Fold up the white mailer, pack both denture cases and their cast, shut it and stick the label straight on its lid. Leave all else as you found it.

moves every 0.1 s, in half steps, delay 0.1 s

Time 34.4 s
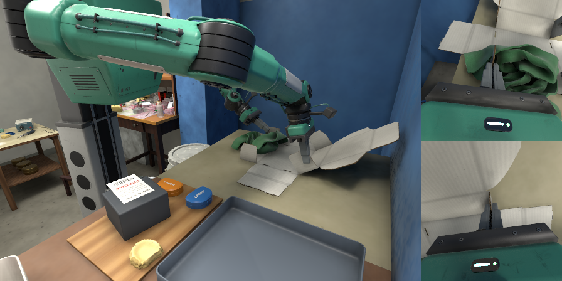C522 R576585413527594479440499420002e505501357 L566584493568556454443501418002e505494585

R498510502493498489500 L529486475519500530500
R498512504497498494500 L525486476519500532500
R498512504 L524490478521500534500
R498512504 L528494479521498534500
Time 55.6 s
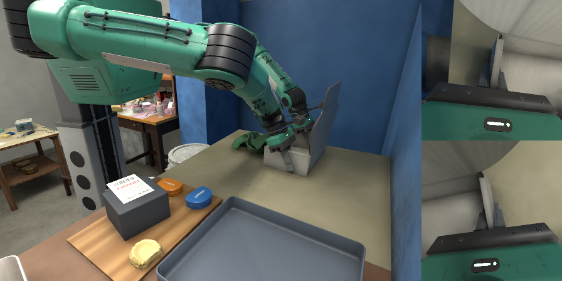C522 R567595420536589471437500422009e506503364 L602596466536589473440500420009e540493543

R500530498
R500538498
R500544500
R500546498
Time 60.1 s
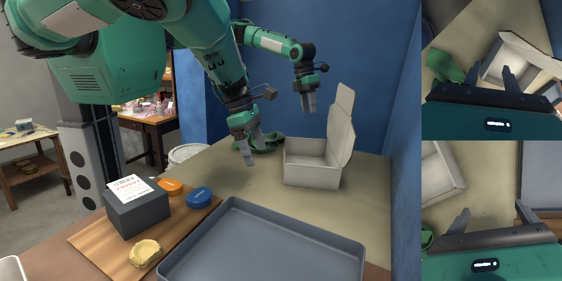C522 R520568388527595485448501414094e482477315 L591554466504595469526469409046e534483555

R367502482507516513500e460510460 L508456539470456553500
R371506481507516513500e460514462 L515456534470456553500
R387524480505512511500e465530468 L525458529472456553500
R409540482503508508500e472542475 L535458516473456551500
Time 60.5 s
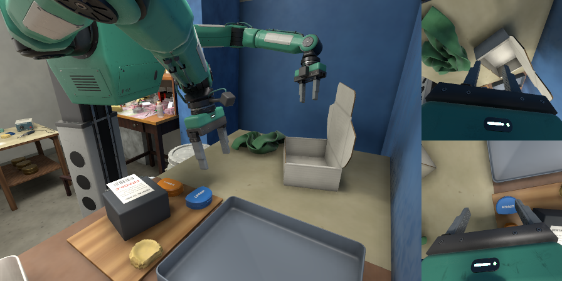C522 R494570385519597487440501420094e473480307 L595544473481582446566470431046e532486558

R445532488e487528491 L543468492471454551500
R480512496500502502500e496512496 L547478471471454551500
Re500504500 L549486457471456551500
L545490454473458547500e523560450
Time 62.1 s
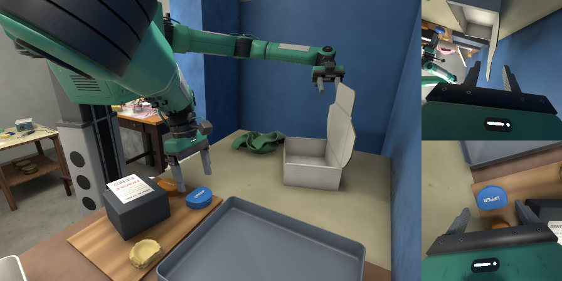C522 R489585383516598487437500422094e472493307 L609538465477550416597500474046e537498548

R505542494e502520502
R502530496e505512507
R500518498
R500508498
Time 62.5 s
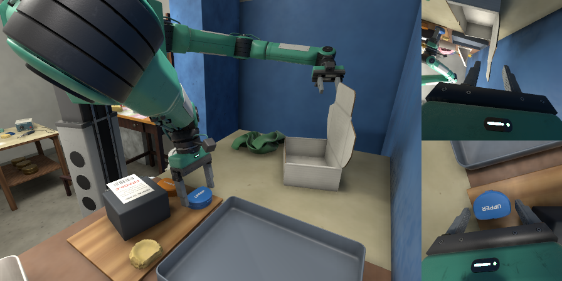C522 R490594382516598487438500422094e473496308 L609538465477550416597500474046e537498548

hold
hold
R498498500500500500495
hold
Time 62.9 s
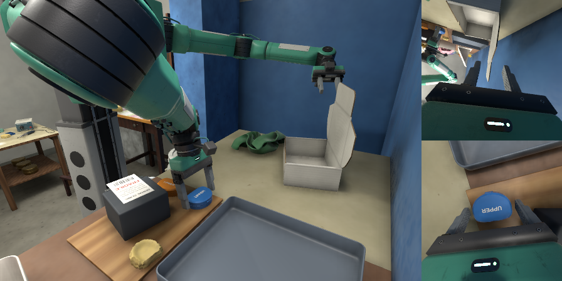C522 R490594382516598487438500422094e473497308 L609538465477550416597500474046e537498548

R498498500500500500495
hold
R498500500500500500495
hold
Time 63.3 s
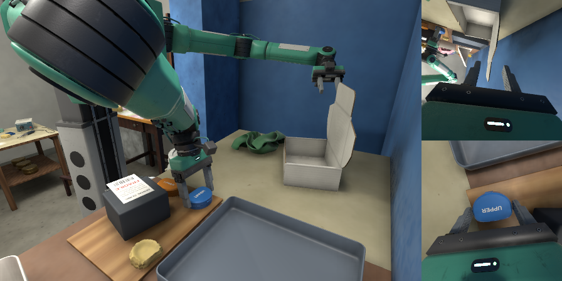C522 R490594382516598487438500422079e473497308 L609538465477550416597500474046e537498548

R498500500500500500495
hold
R498498498500500498495
hold
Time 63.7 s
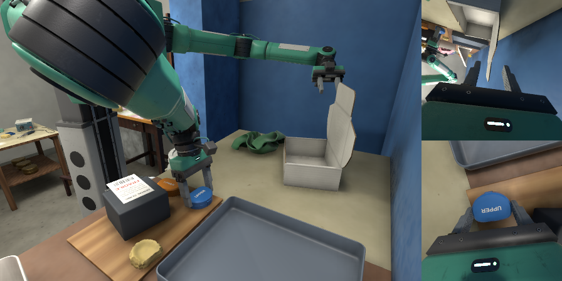C522 R491594382516598487438500422077e473497308 L609538465477550416597500474046e537498548

hold
hold
R489452507
R483404512
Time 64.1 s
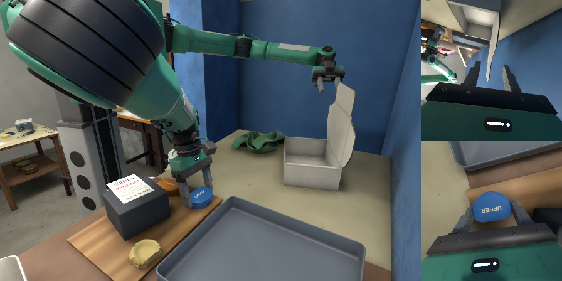C522 R490594382516598487438500422077e473495307 L609538465477550416597500474046e537498548

R492386519500498500500
R514398524500494502500e515426510 Le503504492
R553428532500490502500
R587464537500486500500
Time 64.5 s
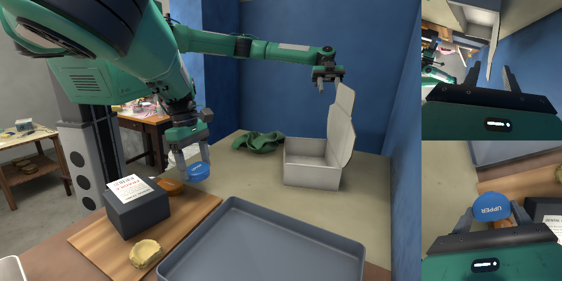C522 R492571386517598488440500420077e476481309 L609538465477550416597500474046e537498548

R605488537500484500500
R609500536500484498500
R609504536500484498500
R609504537502484498500e543502553
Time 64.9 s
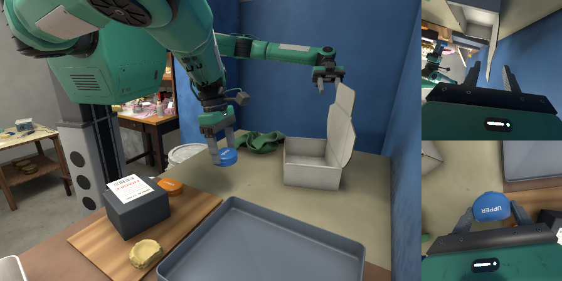C522 R515569394517598489449499414077e485479318 L610538465477550416597500474046e537498548

R609504537502484498500e541504553
R609506536500484498500e539510552
R609506534500484498500e538512556
R609504536500484498500
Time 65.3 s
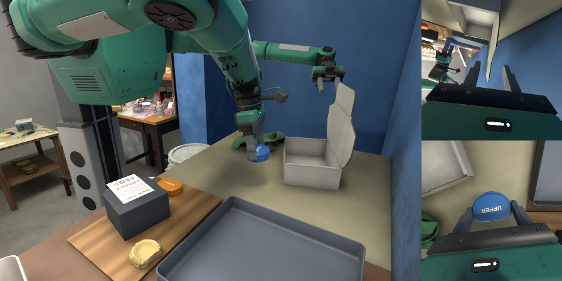C522 R542571403518598492461500408077e494480330 L609538465477550416597500474046e537499548

R609504536500484498500
R609506536500484498500
R609510534500490498500
R606516529500494498500
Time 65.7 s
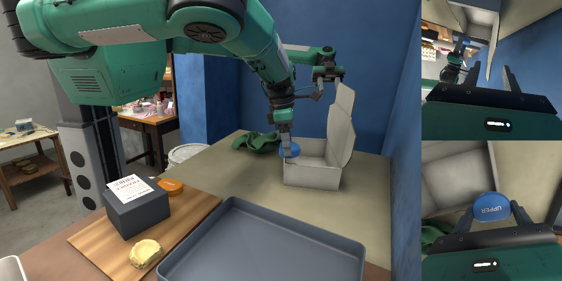C522 R566572410519598494471500404077e502485345 L609538465477550416597500474046e537499548

R596540520
R578566508
R551592497
R527602495
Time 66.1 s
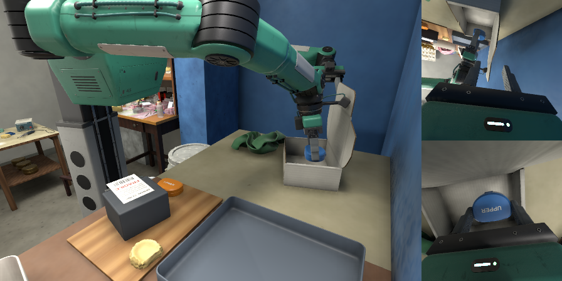C522 R582583413519598494472500404077e506498359 L609538465477550416597500474046e537499548

R509574495
R498540496500500498500
R494516495
R494512495500500500511
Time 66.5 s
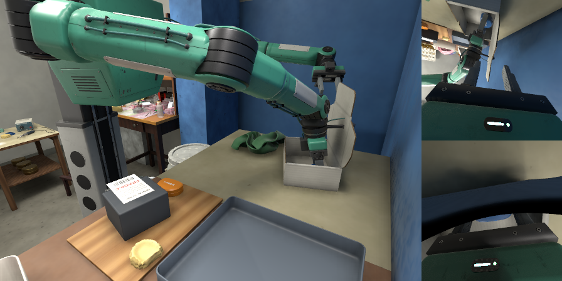C522 R585595413520598494472500404077e506504363 L609538465477550416597500474046e537498548

R494514495
hold
hold
hold
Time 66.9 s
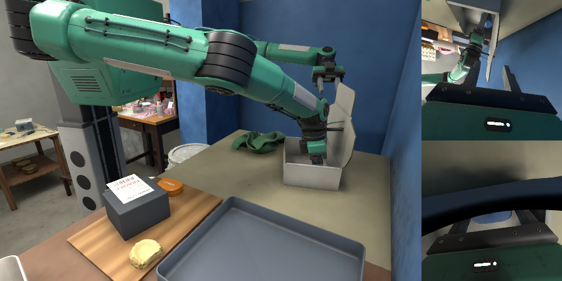C522 R585597412520598494472500404088e506505363 L610538465477550416597500474046e537499548

R496496500
hold
hold
hold
R496474500
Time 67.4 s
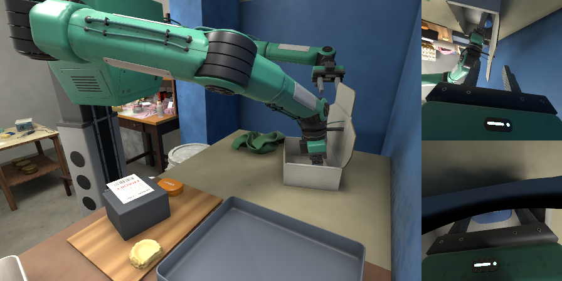C522 R585597412520598494472500404088e506505363 L609538465477550416597500474046e537499548

R494446499
R484420500
R465410504
R443414502
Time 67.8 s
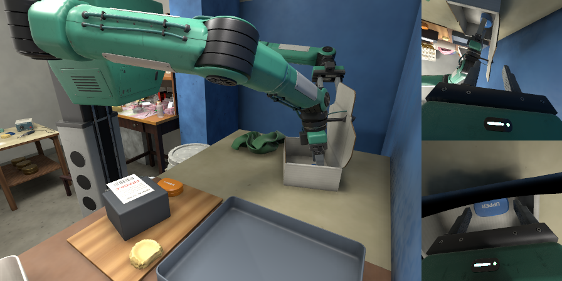C522 R582583413520598494472500404088e506495357 L609538465477550416597500474046e537499548

R424430498500502500500
R408456490500514502500
R399476485500528502506
R393490483500544502500e486474464
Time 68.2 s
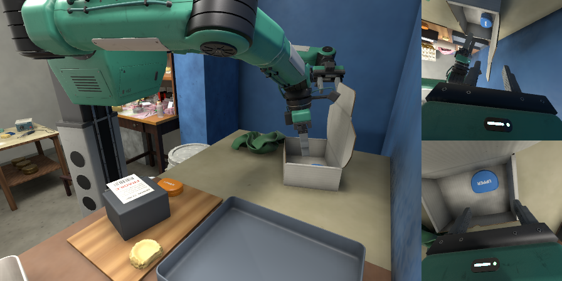C522 R566572412520598493466500406090e502485345 L609538465477550416597500474046e537499548

R391494483500554500500
R389496482500556502500
R389496480500556502500
R389494480500558502500
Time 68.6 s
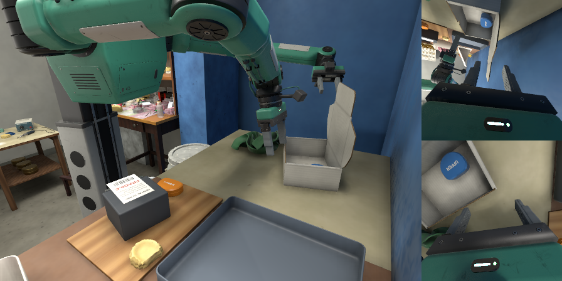C522 R544571409516598486433500426094e498481338 L609538465477550416597500474046e537498548

R391496481500558502500
R389496482500558502500
R391494485500558500500
R389494482500558500500e486506478 Le507502491
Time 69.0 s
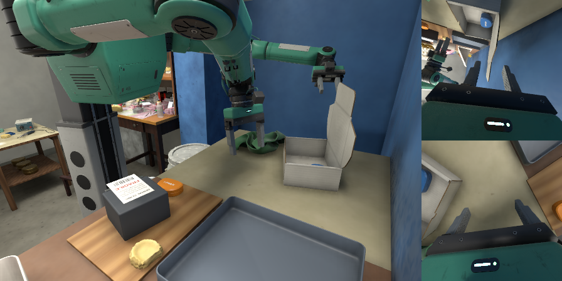C522 R521570406509598481408500460094e495482332 L609538465477550416597500474046e537498548

R387496482500558502500
R389496482500558502500
R389494484500558502500
R389496484498556502500
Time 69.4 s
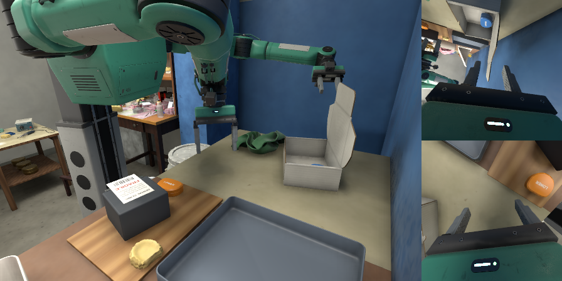C522 R498569403501598480400501501094e491485326 L609538465477550416597500474046e537498548

R389500484500556502500
R397516483500556502500e480534476
R407534482500554502500
R436564481500536500500
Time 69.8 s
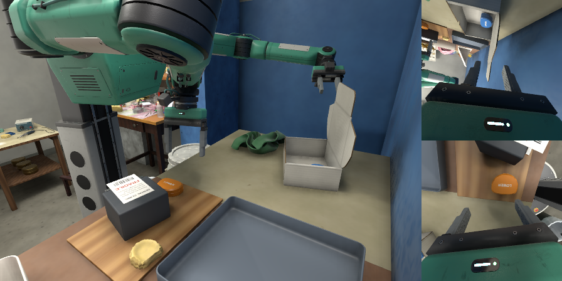C522 R475571400492598481409500542094e487493321 L609538465477550416597500474046e537498548

R466580482500514500500
R485556488
R496518496
hold
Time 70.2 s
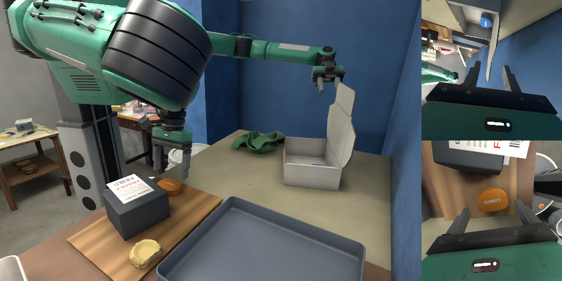C522 R469584397489598482415500552094e484502320 L609538465477550416597500474046e537498548

R498498500
R498502500
R498514500500502500500
R498528500
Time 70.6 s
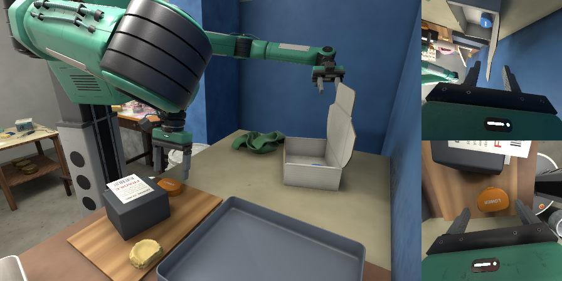C522 R469585397489598482414500552094e484503320 L609538465477550416597500474046e537498548

R498538498500502500500
R497538494
R495530493
R494518495
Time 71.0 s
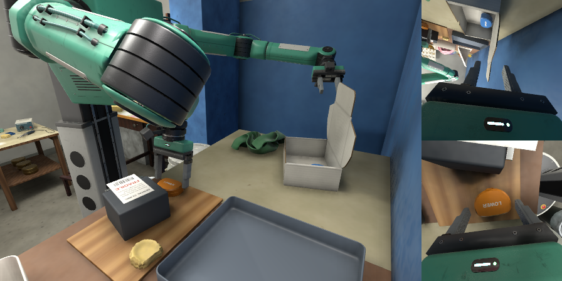C522 R469593397489598482415500553094e483508320 L609538465477550416597500474046e537498548

R496508498
hold
R498500500
R498500500500500500495
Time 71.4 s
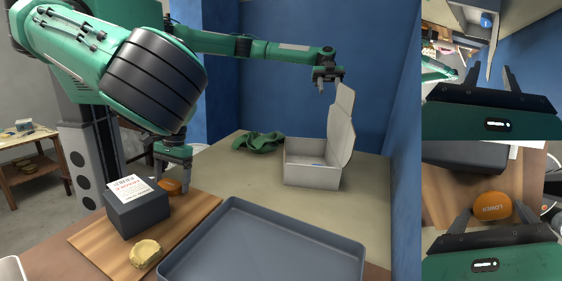C522 R468594396489598482415500553094e483508320 L609538465477550416597500474046e537498548

hold
R498498498500500500495
hold
R498498500500500498495
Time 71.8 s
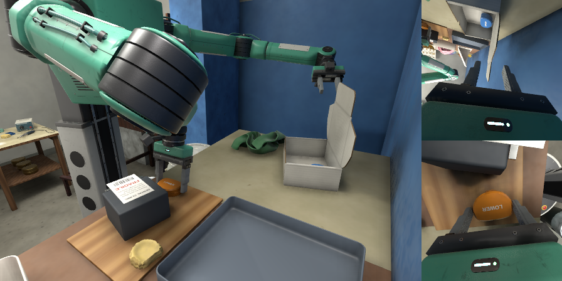C522 R468594396489598482415500553084e483508320 L609538465477550416597500474046e537498548

hold
R496500500500500500495
hold
hold
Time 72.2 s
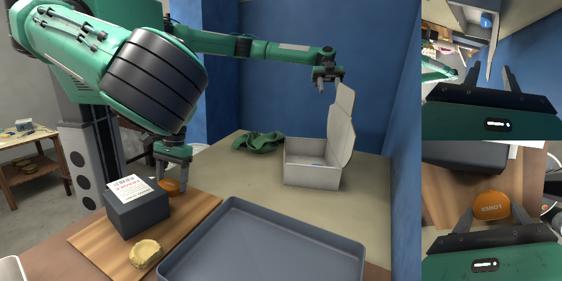C522 R468594397489598482415500553077e483508320 L609538465477550416597500474046e537498548

hold
R502468504500500500495e508476499
R505436509e516454504
R507420513
R509422513500498500500
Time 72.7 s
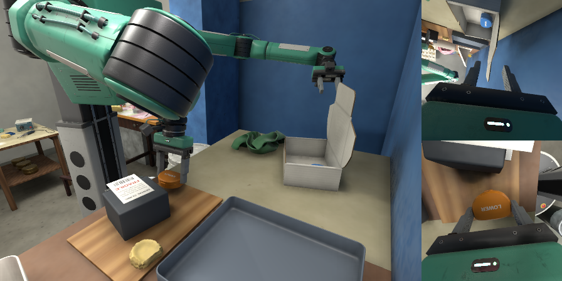C522 R470583398489598482415500553077e485501320 L609538465477550416597500474046e537498548

R521428514500488500500
R535436516500474500500
R553452516500462500500
R567470515500454500500
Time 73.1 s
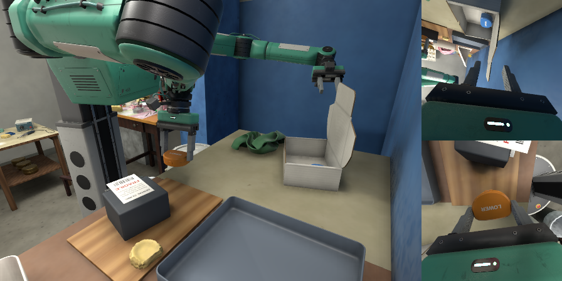C522 R478570402492598481407500537077e489490324 L609538465477550416597500474046e537498548

R575488514500452500500
R577498514500450500500e518472524
R577502512500450498500e516478522
R577502514500450498500e512484517
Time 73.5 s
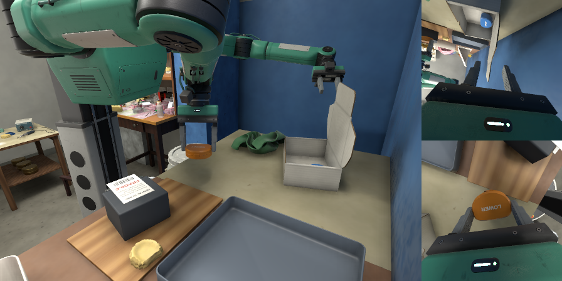C522 R494569405499598479400500501077e493484329 L609538465477550416597500474046e537497548

R579504514502450498500e512484521
R579504514502450500500e510488517
R579502512500448498500e510486517
R575504514500450498500e510492517
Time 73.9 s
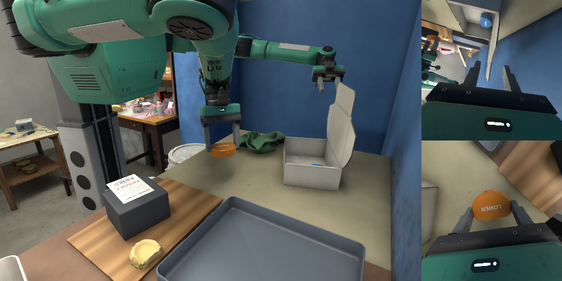C522 R512570408507598480407500464077e496481333 L609538465477550416597500474046e537498548

R579502516500450498500
R577502514500450500500
R577502514502448500500
R577502514502450498500
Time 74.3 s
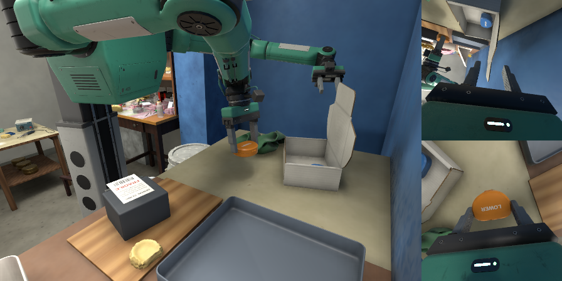C522 R529571411513598485426499432077e498480337 L609538465477550416597500474046e537497548

R577504516500450498500
R577504516500450498500
R575502516500450498500
R575502516500454498500
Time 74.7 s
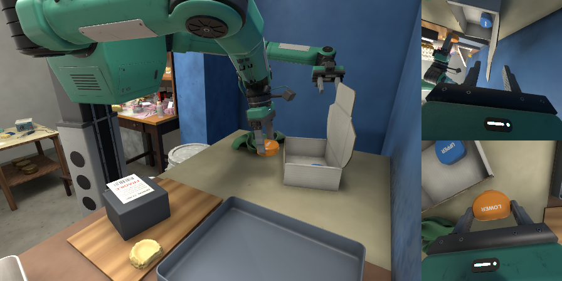C522 R546572414518598491456500410077e500481341 L609538465477550416597500474046e537497548

R575502516502470500500
R573506514
R569520513500498498500
R559536510
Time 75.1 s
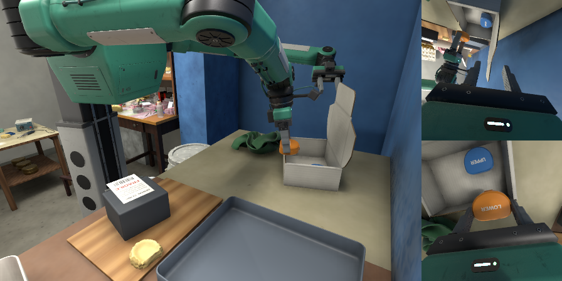C522 R565575417519598494469500405077e503486349 L609538465477550416597500474046e537497548

R536554506
R512568501
R498576498
R496572498
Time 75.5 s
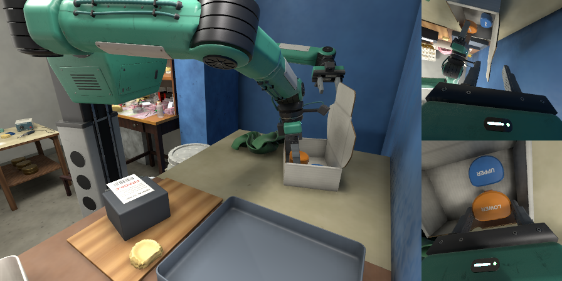C522 R568588418520598493469500405077e505495354 L609538465477550416597500474046e537497548

R496554498
R498530500
R498514500
R496514500500500500511
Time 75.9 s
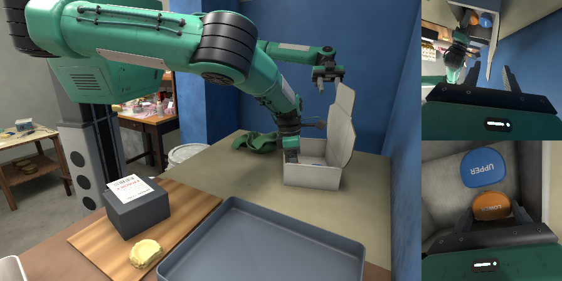C522 R568595418520598493469500405077e505500356 L609538465478550416597500474046e537497548

hold
hold
R498496500502500500500
hold
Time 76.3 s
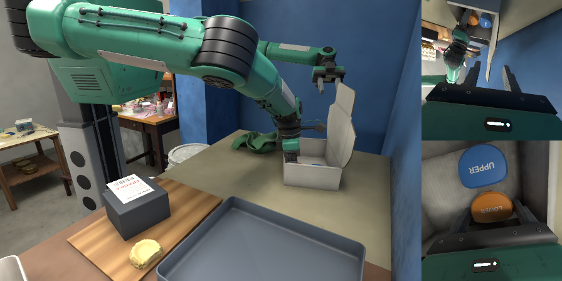C522 R568597418520598493469500405088e505501356 L610538465477550416597500474046e537497548

hold
hold
hold
R496474498
R496446498
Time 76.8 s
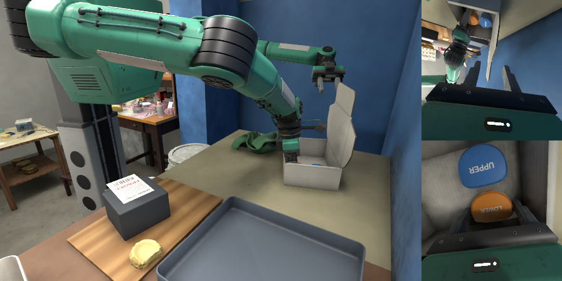C522 R568596418519598494469500405088e504500356 L610538465477550416597500474046e537497548

R496412496
R487394493
R459408470e489434453
R431436447
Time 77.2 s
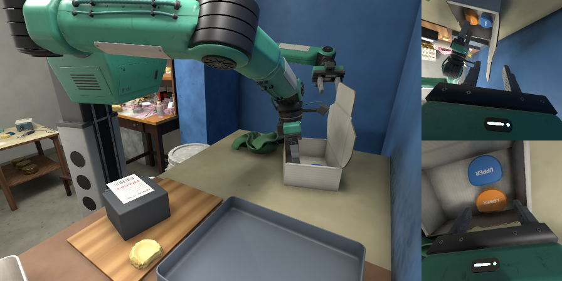C522 R565576415520598494469500405088e503487348 L609538465477550416597500474046e537498548

R413464429500504502500
R403482424500508502494
R399494423502510504500
R399496423501512506500
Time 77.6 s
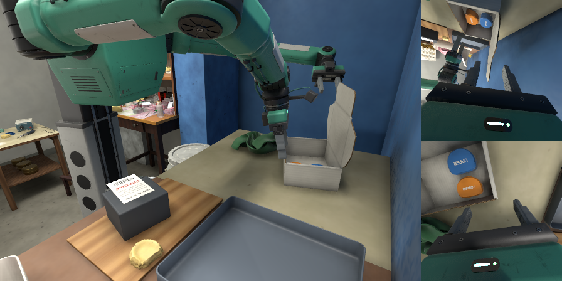C522 R545571400519598493464501407082e493480329 L609538465477550416597500474046e537498548

R401496423501514506500
R399496423502516504500
R399498423502516504500e429490424
R399496423504514504500
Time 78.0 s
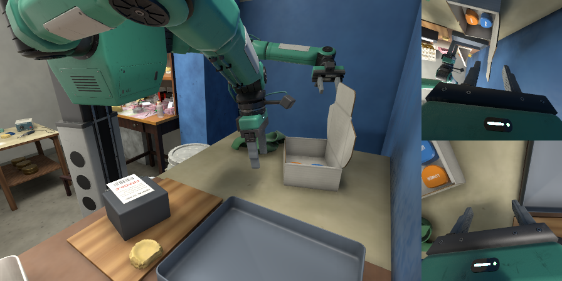C522 R527571387516598493456501410082e478477312 L609538465477550416597500474046e537498548

R401496425503514506500
R401496423501514506500
R401496423502514504500
R401496425502514504500e390500440
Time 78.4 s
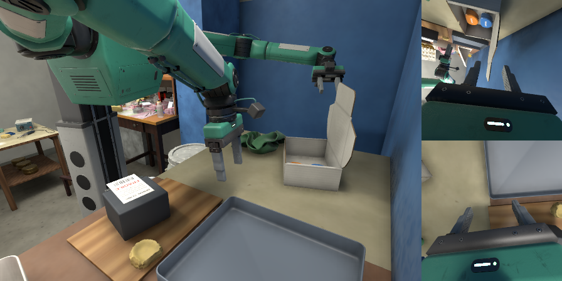C522 R506570371512599494447501415082e457477296 L609538465477550416597500474046e537498548

R401496425501514506500
R403494428502514504500e362522451
R403494426502514504500e344530458
R403498426502514504500e332536470
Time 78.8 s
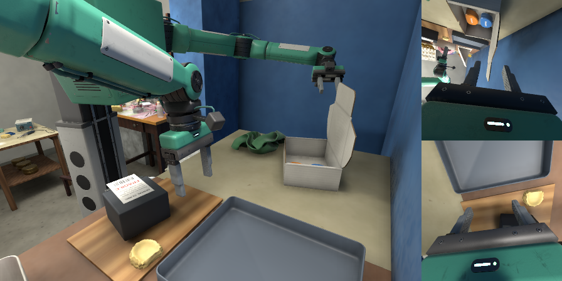C522 R485569355509599495438501421082e426481286 L609538465477550416597500474046e537498548

R407508428502514504500e335534485
R413526431502514504500
R445562452
R477590473500504502500
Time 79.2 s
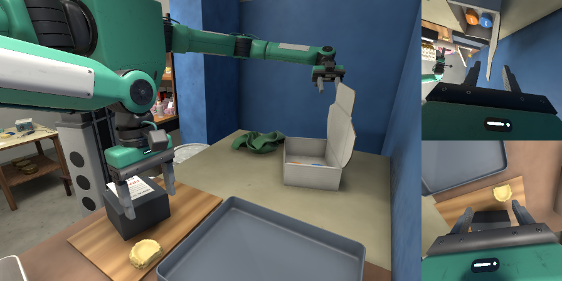C522 R465575339506600496431501428082e396487285 L609538465478550416597500474046e537498548

R497564492
R500524498
R498500502
hold
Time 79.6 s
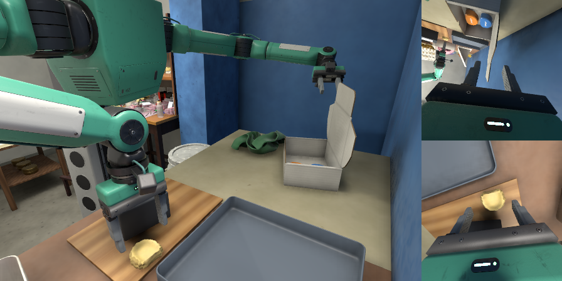C522 R465584338505600496430500428082e399488285 L610538465477550416597500474046e537498548

hold
hold
R502500500
R502500502
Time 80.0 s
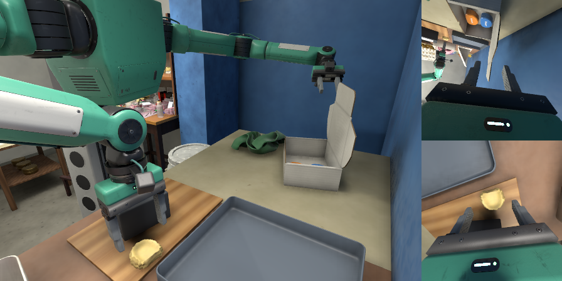C522 R464584338505600495430500428082e399488285 L609538465477550416597500474046e537498548

hold
R500498502
hold
hold
R496514500500508500500
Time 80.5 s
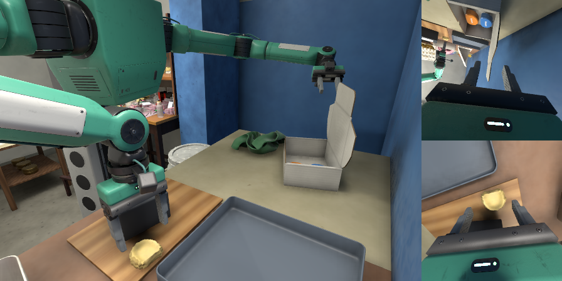C522 R465584338505600495430500428082e400488285 L609538465477550416597500474046e537498548

R492530497500514500500
R494538497
R498538498e520516500
R500530500e516520502
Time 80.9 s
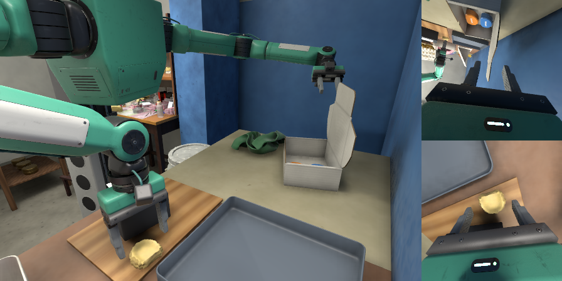C522 R464591338505600495426500433082e403491285 L609538465477550416597500474046e537498548

R498520500
hold
hold
hold
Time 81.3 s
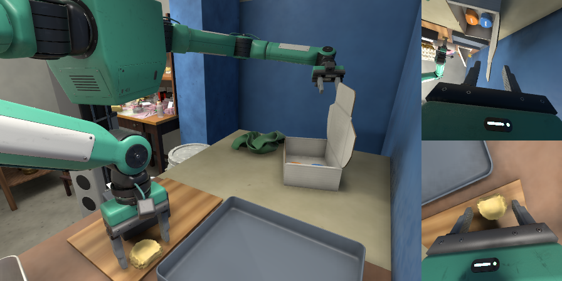C522 R464594337505600495426500433082e404492285 L609538465477550416597500474046e537498548

R500500500500502500495
hold
hold
R498498502500498500495
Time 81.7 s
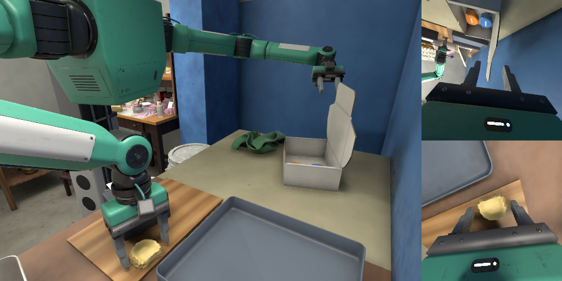C522 R465595337504600495425500433077e404492285 L609538465477550416597500474046e537498548

hold
R498498502500500500495
hold
R498498500500500500495
